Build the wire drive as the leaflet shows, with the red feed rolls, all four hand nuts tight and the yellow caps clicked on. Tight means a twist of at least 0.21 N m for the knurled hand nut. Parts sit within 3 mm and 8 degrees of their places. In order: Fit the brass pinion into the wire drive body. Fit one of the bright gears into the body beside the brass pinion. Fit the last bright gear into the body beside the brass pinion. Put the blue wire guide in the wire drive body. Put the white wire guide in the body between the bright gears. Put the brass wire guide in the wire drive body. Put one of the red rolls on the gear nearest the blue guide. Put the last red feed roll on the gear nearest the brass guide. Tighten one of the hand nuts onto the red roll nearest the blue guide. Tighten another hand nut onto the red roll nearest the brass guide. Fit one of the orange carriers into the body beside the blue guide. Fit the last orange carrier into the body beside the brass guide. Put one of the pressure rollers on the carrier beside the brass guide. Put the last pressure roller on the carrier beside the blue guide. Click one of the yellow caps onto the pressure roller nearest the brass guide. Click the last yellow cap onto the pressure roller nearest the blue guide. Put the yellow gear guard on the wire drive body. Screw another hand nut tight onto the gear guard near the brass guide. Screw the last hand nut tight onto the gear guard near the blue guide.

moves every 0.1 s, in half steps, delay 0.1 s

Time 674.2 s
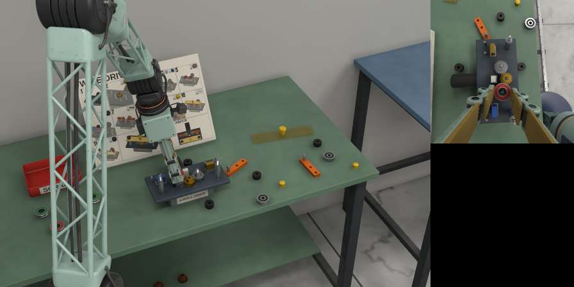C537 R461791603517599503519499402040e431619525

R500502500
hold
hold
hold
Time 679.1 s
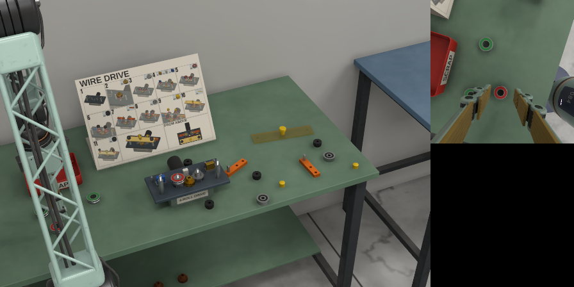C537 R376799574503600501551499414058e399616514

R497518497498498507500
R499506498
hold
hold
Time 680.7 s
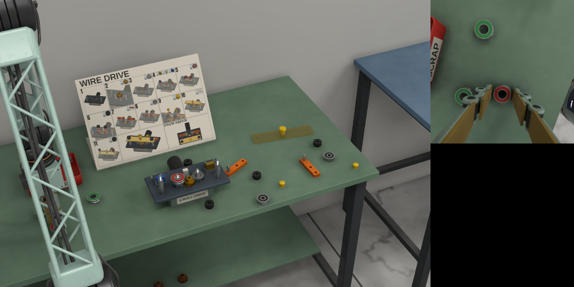C537 R374814574500600500551500414052e393622529

R500500500500500500460
R500500500500500500460
hold
hold
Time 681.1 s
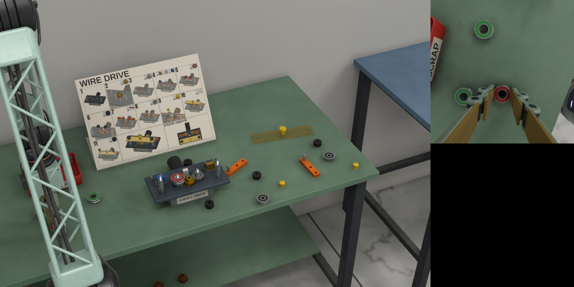C537 R374814574500600500551500414041e393622529

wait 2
R500478500
R502452499
R511426503
R524416509
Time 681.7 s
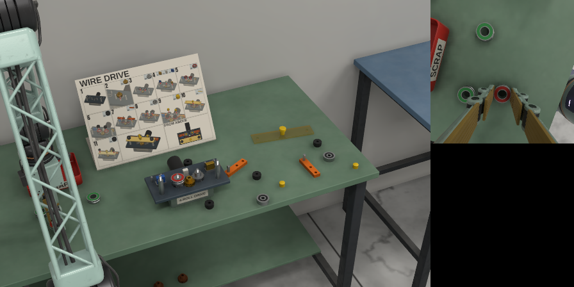C537 R374809573500600500552500414040e396619524

R552422517
R576438528
R591454536
R597460534
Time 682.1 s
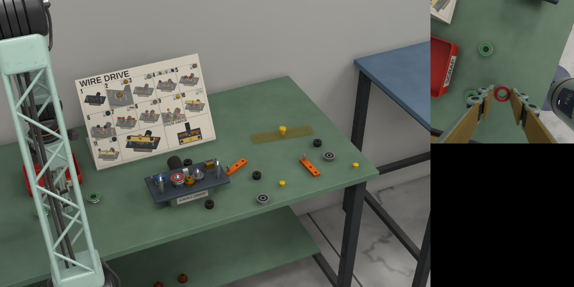C537 R384793577498600500552501414040e407614509

R599468533
R601470533
R602474534
R602476534
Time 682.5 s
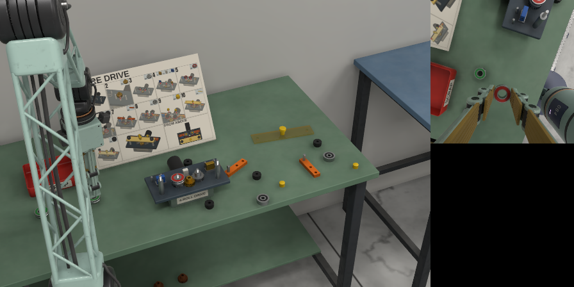C537 R405785584497600499552501414040e415612506

R602480534
R604482536
R604486536
R604488536
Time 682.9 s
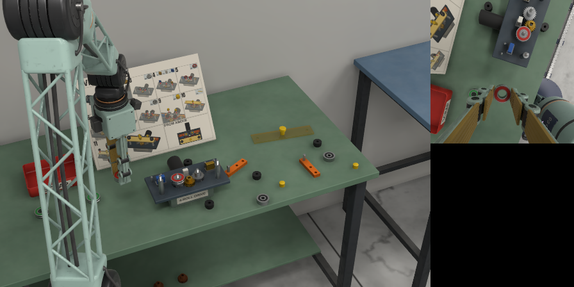C537 R426780592497600500552501414040e422613508

R604492536
R604494536
R603500534
R604506536
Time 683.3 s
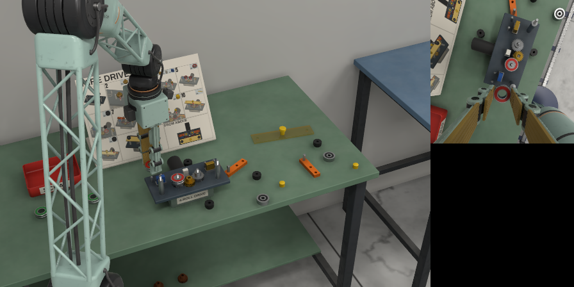C537 R448778599497600499552501414040e430615514

R604516536
R599526533
R580540527
R557550519
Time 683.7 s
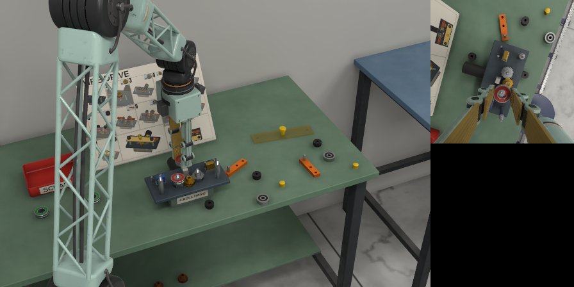C537 R470780606498600499552500414040e440619523

R531546511
R512534505
R503520501
R500510500
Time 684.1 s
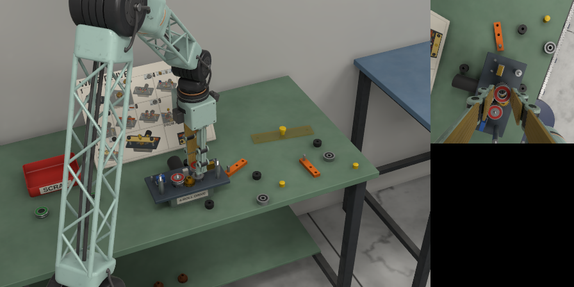C537 R478789609499600499551500414040e446623531

hold
R500500500
hold
hold
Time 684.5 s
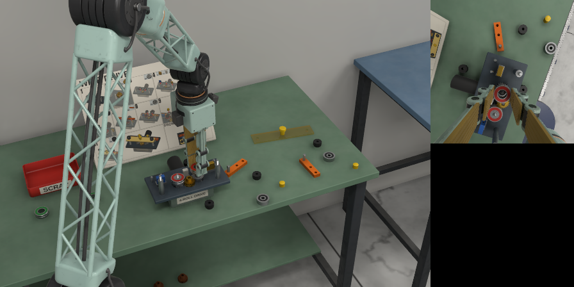C537 R478791609500600500551500414040e445623532

R500500500
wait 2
R500504500
R500508500
R500510500
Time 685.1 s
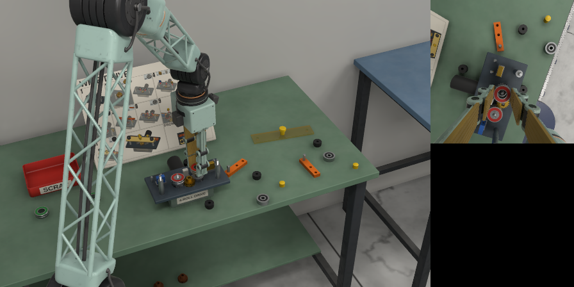C537 R478791609500600500551500414040e446623532

R500508500
hold
hold
hold
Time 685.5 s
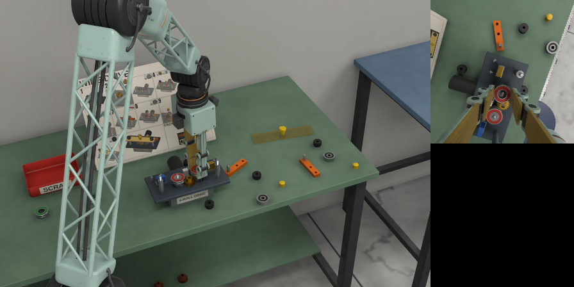C537 R478793609500600500551500414040e446624533

R500502500
R500506500
R500510500
R500512500
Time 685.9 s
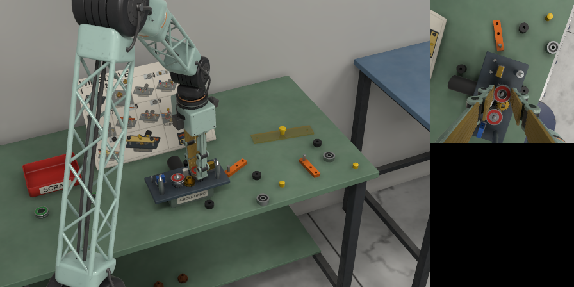C537 R478794609500600500551500414040e446624534

R500512500
R500508500
hold
hold
R500502500500500500514
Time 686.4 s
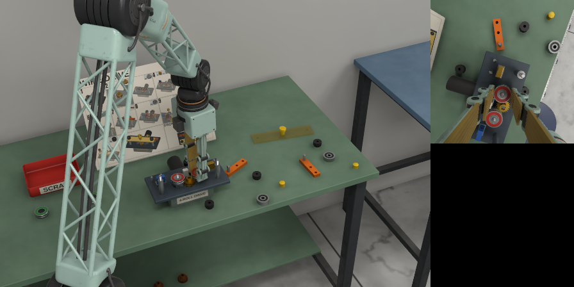C537 R478796609500600500551500414040e447625535

R500502500500500500507
hold
hold
hold
hold
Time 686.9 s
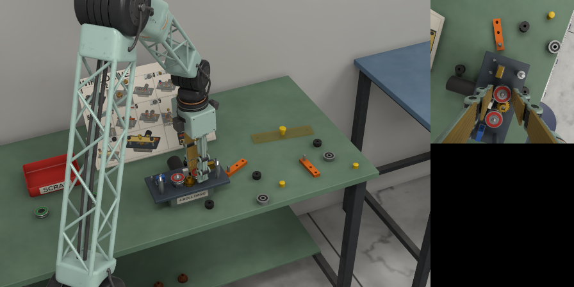C537 R478796609500600500551500414048e447625535

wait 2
R500480500
R498456501
R498428507500502500500
R496422520500504500503
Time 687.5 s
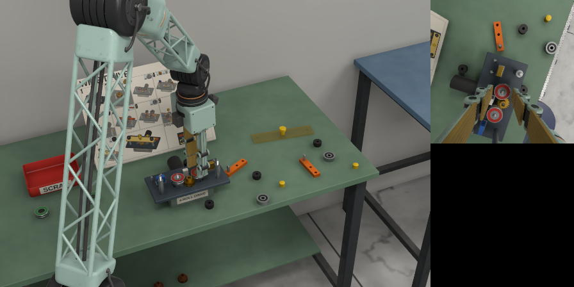C537 R478789609500600500551500414048e446623532

R487450550500508500500
R478490583498512501497
R477530598498514501500
R478546593501512502500
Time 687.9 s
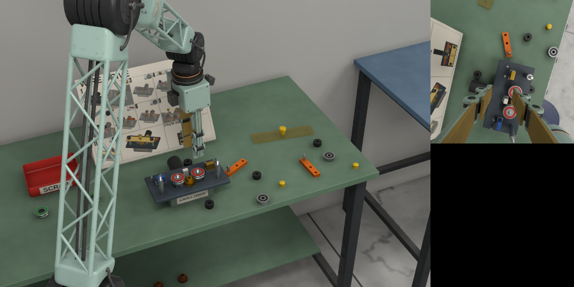C537 R475781622501600499545499411046e443623532

R479558585503512501500
R481566578503512501500
R484568560504512501500
R488564542504510501500
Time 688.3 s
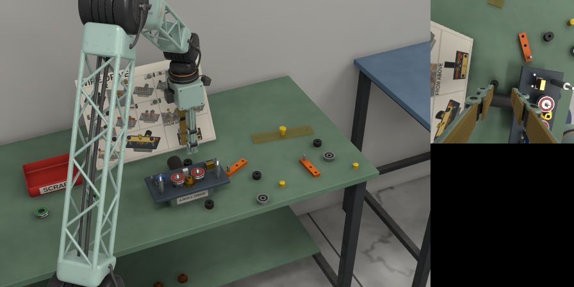C537 R470794639500600498537498407045e444633552

R494550521
R499536511504502501500
R501518502
hold
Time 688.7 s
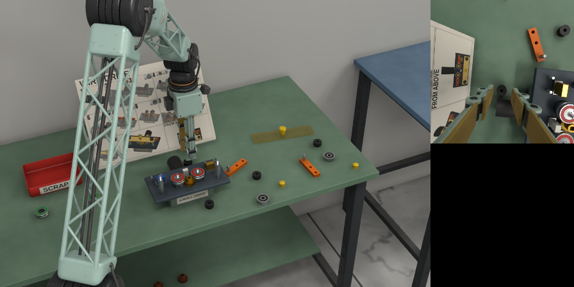C537 R469803644500600499533499406045e445639561

R499500498
R500500500502500499500
hold
hold
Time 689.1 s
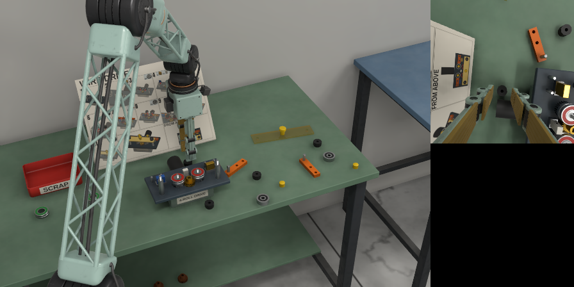C537 R469804644500600500533500406045e446639560

R495520497500502500493
R492540496500504500500
R496546499
R500534500
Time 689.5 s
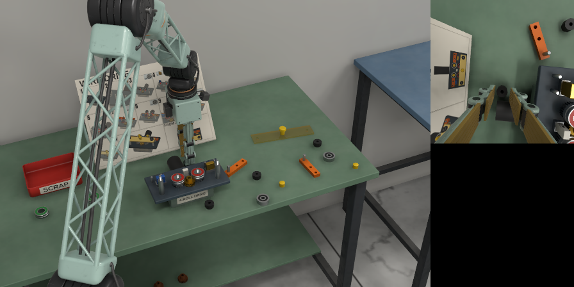C537 R468809643500600500532500405038e446640563

R500520500
hold
hold
hold
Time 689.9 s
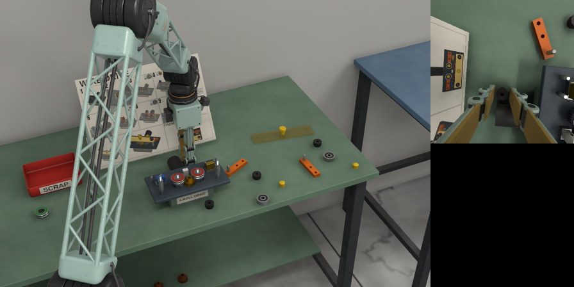C537 R468813643500600500532500405038e447643565

hold
R500500500500500500462
hold
hold
hold
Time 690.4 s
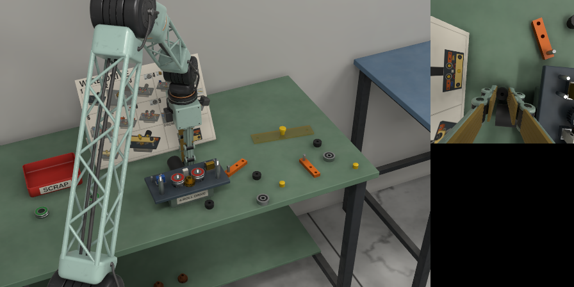C537 R468813643500600500532500405027e446642565

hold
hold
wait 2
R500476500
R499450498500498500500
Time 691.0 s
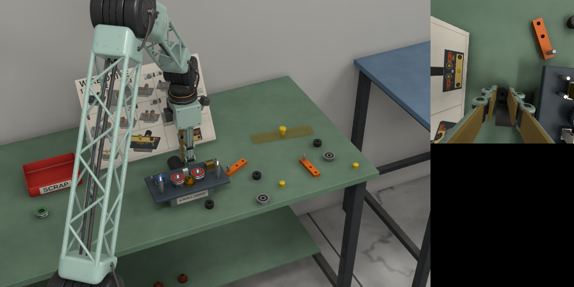C537 R468813643500600500532500405027e446642565

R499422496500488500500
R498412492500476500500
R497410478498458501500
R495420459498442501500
